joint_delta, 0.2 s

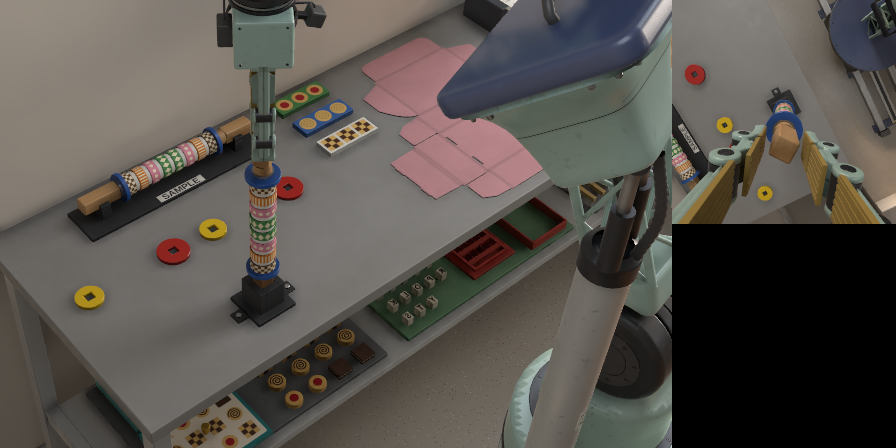R joints -11 18 118 0 44 137, 622 113 379, 0 0 -100, -81 58 0, 44. Torso joints 151. Base. Camera -367 886 1463, 51 -48 -71, -65 -76 4

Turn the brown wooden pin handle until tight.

R500500500500500306500 B500500500
